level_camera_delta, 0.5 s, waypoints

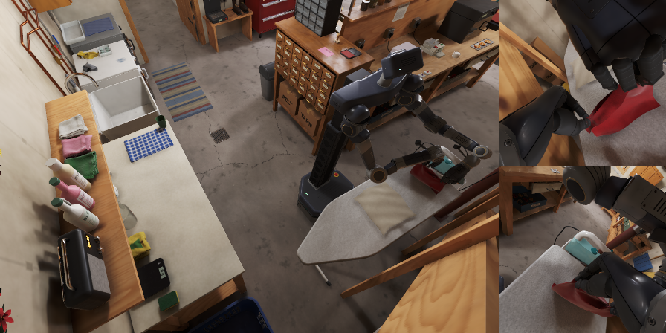R 1019 1277 856, 0 100 0, 84 0 54, 0, tips 19 46 125, 23 56 127, 8 51 127, -12 47 122, -28 49 110. L 1092 1301 747, 1 100 0, 85 0 53, 0, tips 15 -38 125, 17 -51 125, 7 -45 63, -10 -43 56, -22 -42 51. Base. Camera 1467, -3 83 56, 100 4 0

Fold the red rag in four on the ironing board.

R466527477500500500500t501536481i496474488m497487492r500500500 L468528479499500501500t502474489i505525488m500501501r500501501l500500500 B500500500
